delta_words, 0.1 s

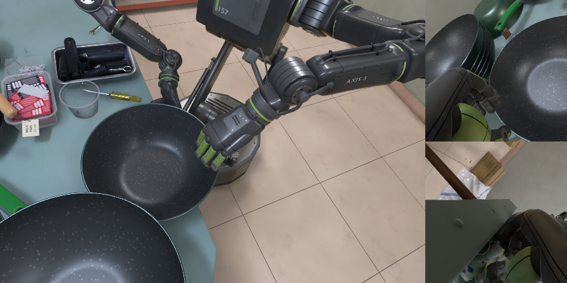R -69 724 508, -57 9 -82, 79 35 -51, 13, tips 18 27 106, 18 67 108, 6 43 75, -10 41 64, -21 39 59. L 89 518 311, 0 100 1, 90 0 44, 26, tips 15 -26 124, 21 -67 125, 4 -67 125, -12 -68 121, -28 -70 109. Camera 750, 13 83 54, 99 -16 0

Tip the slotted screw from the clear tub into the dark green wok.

R right 1t500500500i500501499m500500500r500499502l500500501 L tipaway 0 close 1t500500500i500500500m499500500l500500500
